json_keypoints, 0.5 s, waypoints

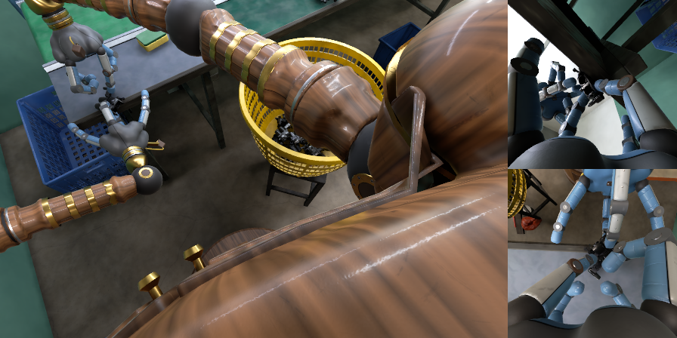R 776 40 801, -33 -2 -94, 63 74 -24, 16, tips 0 -1 179, 34 0 132, 0 34 132, -34 0 132. L 732 74 764, 100 0 0, 0 0 -100, 18, tips 0 19 177, 116 0 177, 0 -18 178, -116 0 177. Camera 87 -32 1380, 34 -23 -91, -56 -83 0
{"right": {"points": [815.6, 43.0, 914.7, 764.8, 27.1, 805.7, 787.4, 53.2, 797.2], "thumb": [0.0, -0.7, 178.8], "index": [34.0, 0.1, 132.0], "middle": [0.1, 34.5, 132.1], "ring": [-34.3, 0.2, 132.3]}, "left": {"points": [612.2, 74.1, 764.1, 732.2, 73.8, 745.0, 732.2, 73.8, 783.1], "thumb": [0.0, 19.4, 177.4], "index": [115.8, -0.1, 177.2], "middle": [-0.2, -18.4, 178.4], "ring": [-115.6, -0.2, 176.9]}}

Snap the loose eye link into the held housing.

{"right": {"points": [817.9, 37.8, 908.2, 763.1, 26.0, 800.6, 787.3, 50.8, 791.5], "thumb": [0.0, -0.9, 178.6], "index": [34.1, 0.3, 132.0], "middle": [0.1, 34.5, 131.8], "ring": [-34.5, 0.2, 132.2]}, "left": {"points": [612.3, 74.3, 763.3, 732.3, 74.1, 751.4, 732.3, 74.1, 775.0], "thumb": [0.0, -1.9, 164.0], "index": [115.7, -0.1, 177.3], "middle": [0.0, 16.1, 154.1], "ring": [-115.2, -0.3, 177.1]}}
